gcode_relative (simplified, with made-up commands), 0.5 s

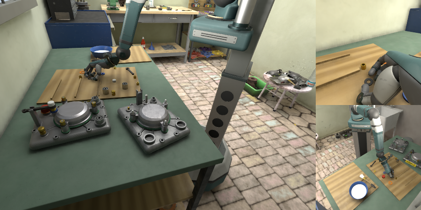R 577 419 807, 9 68 -73, 99 -10 3, 14, tips 17 26 106, 17 68 108, 6 43 75. Base. Camera -133 946 1251, 38 -71 -59, -86 -50 6

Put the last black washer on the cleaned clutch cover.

G91 G1 X0.0 Y0.0 Z0.0 A0.0 B0.0 C0.0 S6.0
M100 (thumb) 1.2 5.2 -0.3
M100 (index) 1.4 -8.1 0.2
